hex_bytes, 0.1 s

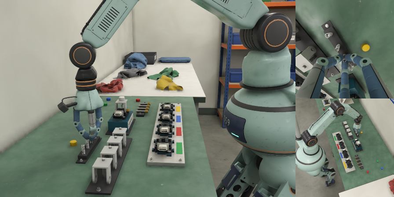R -186 323 740, 1 100 0, -41 1 91, 5, tips 0 -11 147, 9 5 147, -9 5 147. Base. Camera 364, 0 27 96, 100 2 0

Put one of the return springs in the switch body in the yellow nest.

800800800800800800FFF800800800800800800800800800800800800
